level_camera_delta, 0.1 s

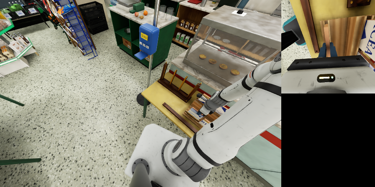R 448 683 259, 1 100 1, 74 -1 67, 12. Base. Camera 812, 0 84 54, 100 0 0

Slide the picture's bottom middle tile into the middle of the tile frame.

R500491500500500500488 B500500500
